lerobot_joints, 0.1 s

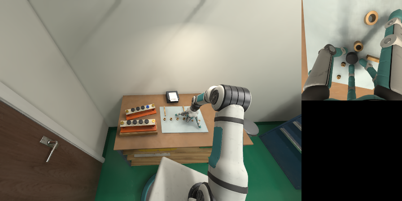R joints -9 54 91 0 35 20, 627 95 875, 0 0 -100, 98 -18 0, 44, tips 0 -30 147, 112 -36 130, 17 24 147, -18 24 147, -110 -36 132. Torso joints 796. Base. Camera 15 218 1738, 60 25 -76, 39 -92 0
{"j1.pos": -9.4, "j2.pos": 54.3, "j3.pos": 90.8, "j4.pos": 0.3, "j5.pos": 34.8, "j6.pos": 19.8, "grip.pos": 28, "thumb_x.pos": 0.0, "thumb_y.pos": -30.1, "thumb_z.pos": 147.0, "index_x.pos": 111.6, "index_y.pos": -36.4, "index_z.pos": 130.3, "middle_x.pos": 17.3, "middle_y.pos": 24.2, "middle_z.pos": 146.9, "ring_x.pos": -18.1, "ring_y.pos": 24.2, "ring_z.pos": 146.7, "little_x.pos": -109.8, "little_y.pos": -35.6, "little_z.pos": 132.0, "t1.pos": 796.0, "forward.pos": 0.0, "left.pos": 0.0, "turn_left.pos": 0.0}

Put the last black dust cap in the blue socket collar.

{"j1.pos": -9.4, "j2.pos": 54.3, "j3.pos": 90.8, "j4.pos": 0.3, "j5.pos": 34.8, "j6.pos": 19.8, "grip.pos": 25, "thumb_x.pos": 0.0, "thumb_y.pos": -26.1, "thumb_z.pos": 147.0, "index_x.pos": 113.2, "index_y.pos": -36.7, "index_z.pos": 128.7, "middle_x.pos": 15.3, "middle_y.pos": 20.2, "middle_z.pos": 146.9, "ring_x.pos": -16.1, "ring_y.pos": 21.2, "ring_z.pos": 146.7, "little_x.pos": -113.6, "little_y.pos": -36.8, "little_z.pos": 128.2, "t1.pos": 795.9, "forward.pos": 0.0, "left.pos": 0.0, "turn_left.pos": 0.0}
